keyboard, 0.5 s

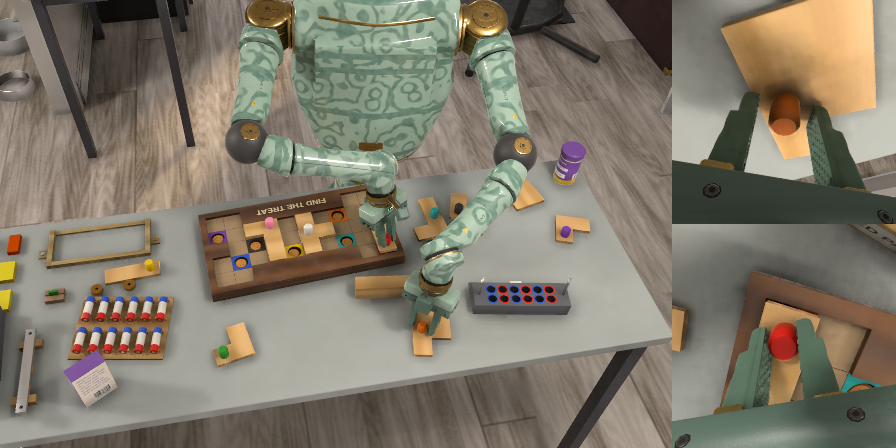R 129 1269 1039, 14 98 -15, -72 0 -69, 20. L 200 1302 821, -10 98 -17, 85 0 -52, 37. Base. Camera 2195, 0 76 65, 100 -1 0

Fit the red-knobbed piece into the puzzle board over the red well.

R> f9 x20 L> f2
